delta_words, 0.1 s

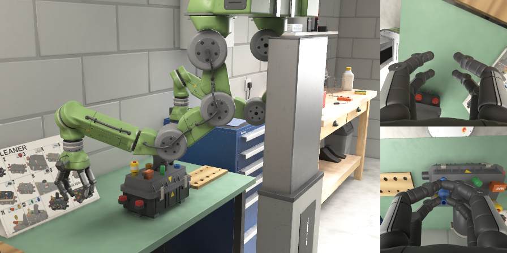R -32 446 1635, 0 100 0, -56 0 -83, 0, tips 18 -7 140, 18 3 139, -18 10 145, -18 -10 145. L -350 517 1265, 0 100 0, -96 0 28, 32, tips 18 24 146, 18 -24 147, -18 -24 147, -18 24 147. Base. Camera 1480, 0 23 97, 100 -1 0

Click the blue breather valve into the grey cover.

Rt500510493i500485490m500469480r500532480 L right 0 tipaway 0 close 1t500500500i500500500m500500500r500500500 B500500500
